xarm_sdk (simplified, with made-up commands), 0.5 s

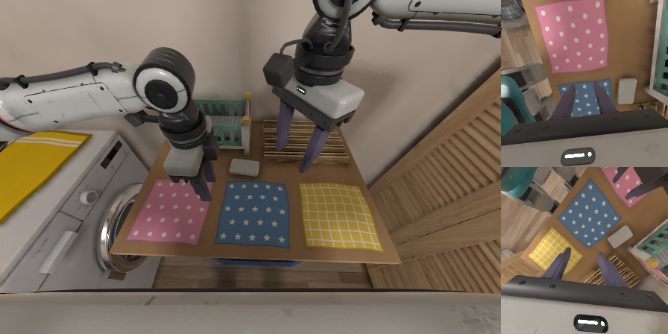R 391 -92 193, 0 0 -100, 84 54 0, 67. L 362 105 105, 0 0 -100, 100 -6 0, 45. Base. Head 0 52. Camera 145 0 465, 62 0 -79, 0 -100 0
right.set_servo_cartesian([391.4, -92.5, 193.0, 179.9, 0.0, 122.9])
right.set_gripper_position(445)
left.set_servo_cartesian([362.0, 104.9, 105.2, 180.0, 0.1, 86.7])
left.set_gripper_position(297)
base.move(0.0, 0.0, 0.0)
head.move(0.0, 52.0)

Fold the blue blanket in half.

right.set_servo_cartesian([373.3, -96.1, 151.6, 179.9, 0.1, 104.7])
right.set_gripper_position(378)
left.set_servo_cartesian([356.7, 77.8, 73.4, 180.0, 0.1, 86.7])
